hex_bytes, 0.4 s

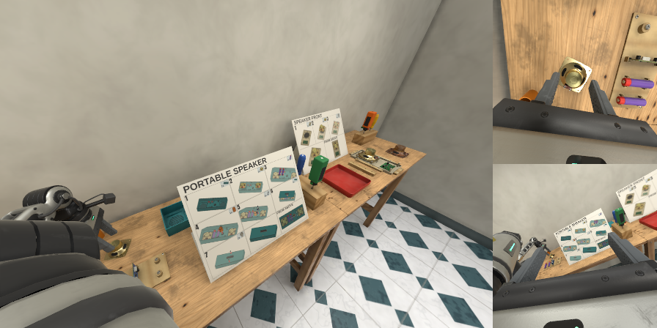R 327 156 -41, -51 7 86, 84 25 48, 110. L -437 500 299, 19 98 9, 45 0 -89, 52. Base. Head 34 34. Camera 559, 0 56 83, 100 0 0

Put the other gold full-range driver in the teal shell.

8008008008008008000007CF7F98DD8187E87CB862800800800800800
